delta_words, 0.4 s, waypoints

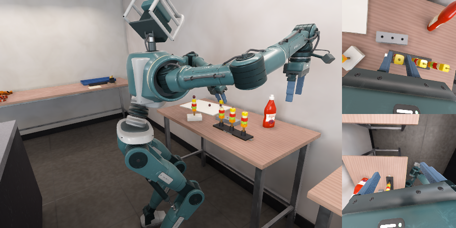R 445 211 723, 0 100 0, -69 0 -72, 110. L 283 344 1141, 42 87 25, 53 0 -85, 36. Base. Camera 518, -2 34 94, 100 6 0

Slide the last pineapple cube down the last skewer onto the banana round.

R right 0 L right 1 up 7 away 1 tipnear 5 tipleft 8 B500500500
